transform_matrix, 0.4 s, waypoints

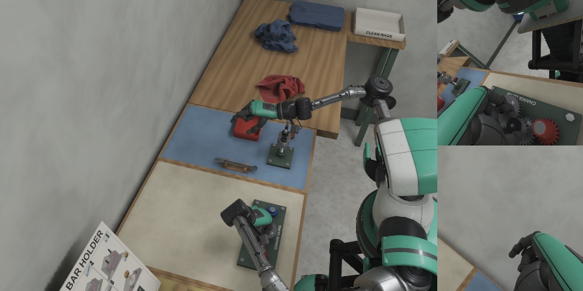R 563 -241 231, 60 10 -79, 78 13 61, 39, tips 15 9 124, 16 84 126, 6 43 74, -10 40 66, -22 40 60. L 421 80 69, 0 0 -100, 59 80 0, 7, tips 16 -31 124, 23 -64 126, 7 -43 64, -10 -41 57, -22 -41 52. Base. Camera 405 798 1142, 16 -70 -70, -96 -26 4
right matrix: -0.161 0.780 0.605 0.563 0.987 0.130 0.096 -0.241 -0.004 0.612 -0.791 0.231; gripper: 0.039; thumb: 0.015 0.009 0.124; index: 0.016 0.084 0.126; middle: 0.006 0.043 0.074; ring: -0.010 0.040 0.066; little: -0.022 0.040 0.060
left matrix: -0.804 0.595 0.002 0.421 0.595 0.804 -0.004 0.080 -0.004 -0.002 -1.000 0.069; gripper: 0.007; thumb: 0.016 -0.031 0.124; index: 0.023 -0.064 0.126; middle: 0.007 -0.043 0.064; ring: -0.010 -0.041 0.057; little: -0.022 -0.041 0.052
base: 0.000 0.000 0.000

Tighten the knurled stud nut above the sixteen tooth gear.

right matrix: -0.161 0.780 0.605 0.564 0.987 0.130 0.096 -0.242 -0.004 0.613 -0.790 0.231; gripper: 0.040; middle: 0.006 0.044 0.073; little: -0.021 0.040 0.060
left matrix: -0.782 0.623 0.000 0.422 0.623 0.782 -0.003 0.079 -0.002 -0.002 -1.000 0.070; gripper: 0.000; thumb: 0.022 -0.063 0.110; index: 0.022 -0.031 0.110; middle: 0.007 -0.044 0.063; ring: -0.010 -0.043 0.056; little: -0.022 -0.042 0.051
